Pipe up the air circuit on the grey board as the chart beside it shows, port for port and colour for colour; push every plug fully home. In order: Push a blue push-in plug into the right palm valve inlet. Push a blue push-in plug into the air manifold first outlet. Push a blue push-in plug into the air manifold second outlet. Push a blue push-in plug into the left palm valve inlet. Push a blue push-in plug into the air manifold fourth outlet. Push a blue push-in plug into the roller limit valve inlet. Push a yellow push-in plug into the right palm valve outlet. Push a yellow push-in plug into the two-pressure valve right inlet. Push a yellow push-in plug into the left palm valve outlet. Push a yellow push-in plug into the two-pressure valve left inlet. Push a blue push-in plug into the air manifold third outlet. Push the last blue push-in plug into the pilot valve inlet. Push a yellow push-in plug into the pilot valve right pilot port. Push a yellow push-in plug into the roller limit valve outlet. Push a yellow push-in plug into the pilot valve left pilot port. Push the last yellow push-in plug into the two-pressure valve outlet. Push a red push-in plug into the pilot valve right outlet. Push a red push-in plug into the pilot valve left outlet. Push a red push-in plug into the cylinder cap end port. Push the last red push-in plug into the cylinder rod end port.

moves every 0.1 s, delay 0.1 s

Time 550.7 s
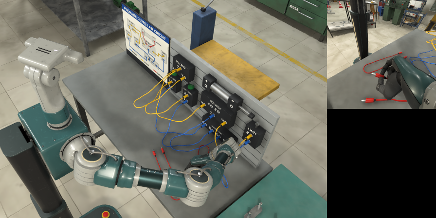C548 R533795425479590462414501550001t518535606i519556608m506545562r490543555l478542551e524721374

R503487516500536499500t501511494i501489493e497495476
R503488516499536499500t502513493i502488492e496495474
R503487516499536499500t502515491i503486491e495494472
R503487516500536499500t502516490i503484490e493492471
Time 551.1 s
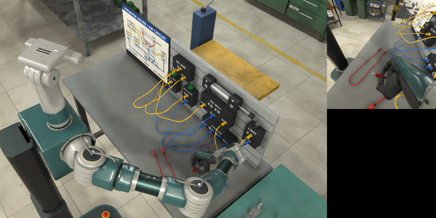C548 R535789432463590476450503587000t518536606i519556607m506545563r490543555l478542551e523719364

R503488516500536499500t503518489i504483488
R502488516499537499500
R502489515499537499500
R502488515499536498500
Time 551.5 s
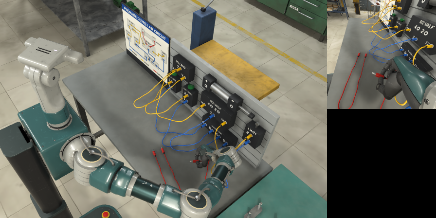C548 R536784440456590497501504600000t519536606i519556608m506545563r490543555l478542551e520715353

R501489515499535499500e494485483
R501488515499534499500e497482490
R501489514499532499500e499481495
R500490513499528499500
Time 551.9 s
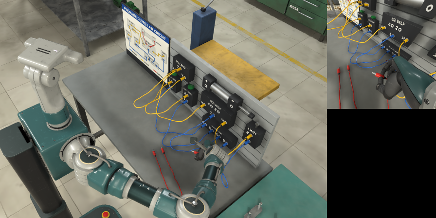C548 R538779446461590517548505587000t519536606i519556608m506545563r490543555l478542551e517709345

R500491511499526500500
R500492511499525500500e500500501
R500491512500527500500e500510501
R500490513500529500500e501516504
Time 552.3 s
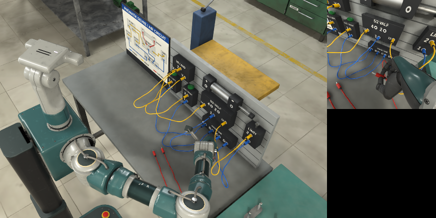C548 R538776452469590529577506564000t519536606i519556608m506545563r490543555l478542551e517704345

R501487515500532499500
R501486517499535499500
R500486519500536500500
R500488519500536500500
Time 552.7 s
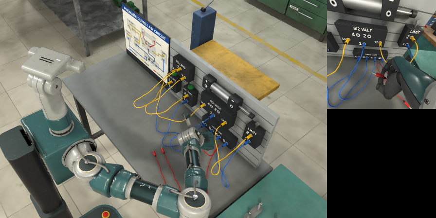C548 R539770458485590540597506523000t519536606i519556608m506545563r490543555l478542551e519708350

R500488518500537500500
R499487518499537500500
R498488518499537501500
R499489519499536501500
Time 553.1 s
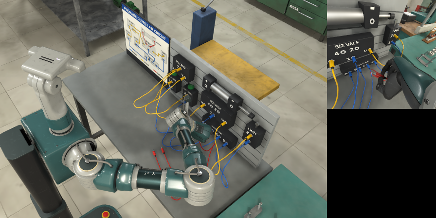C548 R541765467509590542593508465000t519536606i519556608m506545563r490543555l478542551e526708375

R501490520499534501500
R503492520500531501500
R508496520500524500500
R513500520499517500500
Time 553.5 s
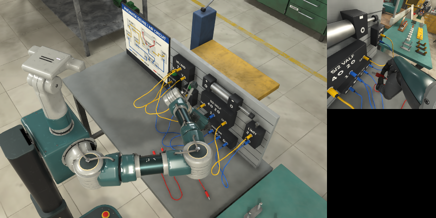C548 R544761475525590535570509429000t519536606i519556608m506545563r490543555l478542551e525709396

R515503518499510500500
R515505516500504500500t502516491i504484489
R512504512t501516491
R508503507t501512494i503487492
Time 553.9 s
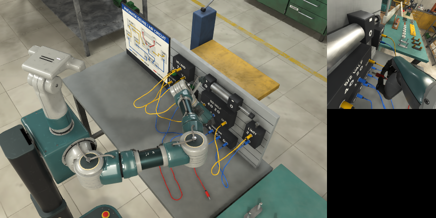C548 R551763481527591532563509423000t519536606i519556608m506545563r490543555l478542551e523711404

R503501503
R500500501t501507497i502492495m500500499
hold
hold
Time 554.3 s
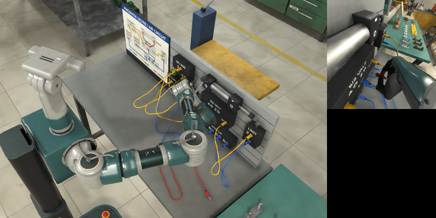C548 R552764482527591532563509423000t519535606i519556608m506545562r490543555l478542551e523711405

Rt500508496
hold
R499499500500501500500
R503499503499502501500
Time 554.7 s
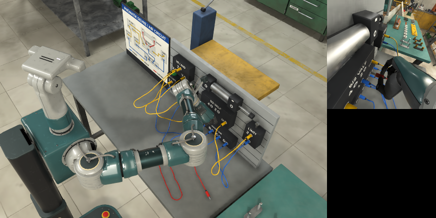C548 R552763482528591532563509423001t519535606i520556608m506545562r490543555l478542551e523711405

R507498507498502502500
R509497509498502503500
R508497508499503502500
R506498506499502501500
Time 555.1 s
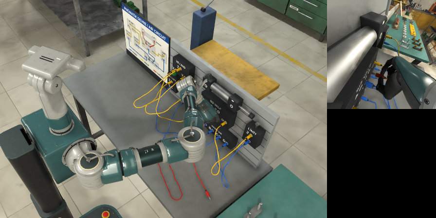C548 R555763485525592530560509421001t518535606i520556608m506545562r490543555l478542551e522711409

R503499503
R501499502
R500499501t502509496i501490494m500500501
Rt502511495i501489493
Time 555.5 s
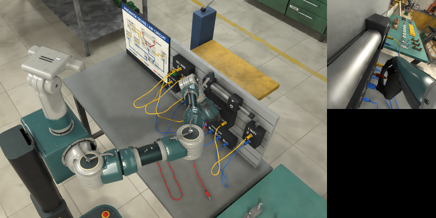C548 R557763486525593528559509420001t518535606i519556608m506545562r490543555l478542551e521711411

Rt503513493i502487491
Rt503515492i503486491
R499500500t503518490i503483488
R497500499t503519489i503482487
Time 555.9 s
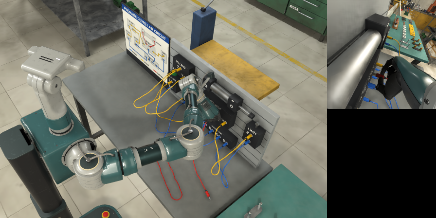C548 R557763486525592529559509420000t518535606i519556608m506545563r490543555l478542551e521711411

R496499497
R495497498t502515492i503485490
R497496500t501510495i502489493m500500499
R499497502t501507497i501492495
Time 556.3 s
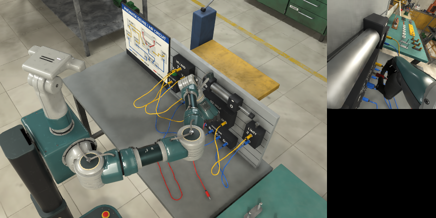C548 R556762485525592529559509420000t519536606i519556608m506545563r490543555l478542551e521711411

R501498502t501507496
R501499502t501508496i500491494
R500499502
Rt501509496m500500501
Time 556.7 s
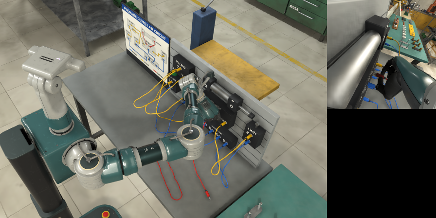C548 R556762486525592529559509420000t519535606i519556607m506545562r490543555l478542551e521711411

R500500501t501511494i502489493
R500500501t502513493i503487492
Rt502515492i502485490
Rt503517490i501483487
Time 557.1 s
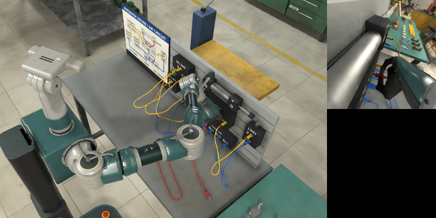C548 R557762486525592529559509420000t518535606i520556608m506545563r490543555l478542551e521711411

Rt503515492i503486490
R497499497
R495500496t502510495i502490494m500500499
R495502498t502508496i502492495
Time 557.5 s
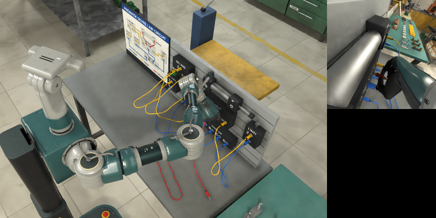C548 R556762486525592529559509420000t519536606i519556608m506545563r490543555l478542551e521711411

R497504500
R499503501
R500501502m500500501
R501499502
